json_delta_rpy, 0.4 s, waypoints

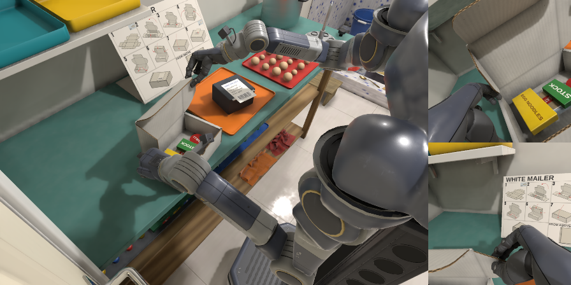R 555 -122 1001, 18 64 -75, 96 -26 1, 0, tips 15 38 124, 23 51 125, 6 52 125, -10 40 63, -21 39 57. L 486 146 898, 17 -18 -97, -98 7 -18, 78, tips 15 -1 124, 24 -95 125, 6 -93 125, -10 -40 65, -21 -40 58. Base. Camera 149 462 1544, 31 -57 -76, -87 -50 2

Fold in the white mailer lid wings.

{"right": {"position": {"x": -15.2, "y": 6.3, "z": -1.5}, "rotation": {"roll": 4.5, "pitch": -1.0, "yaw": -16.3}, "thumb": {"thumb_x": 1.2, "thumb_y": 11.6, "thumb_z": -4.3}, "index": {"index_x": -1.6, "index_y": -7.0, "index_z": -2.2}, "middle": {"middle_x": 0.0, "middle_y": -8.1, "middle_z": -3.0}, "ring": {"ring_x": -0.9, "ring_y": -0.1, "ring_z": -4.8}, "little": {"little_x": 0.1, "little_y": 0.1, "little_z": -3.7}}, "left": {"position": {"x": -0.2, "y": 0.0, "z": -6.6}, "rotation": {"roll": 0.4, "pitch": 1.7, "yaw": 0.0}, "grip": 0.80, "thumb": {"thumb_x": 0.5, "thumb_y": -1.0, "thumb_z": 0.1}, "index": {"index_x": -0.2, "index_y": 1.4, "index_z": 0.4}, "middle": {"middle_x": 0.0, "middle_y": -0.2, "middle_z": 0.0}, "ring": {"ring_x": -0.1, "ring_y": 0.1, "ring_z": 0.1}, "little": {"little_x": 0.5, "little_y": -0.1, "little_z": -0.3}}, "base": {"forward": -0.1, "left": 0.1, "turn_left": 0.0}}
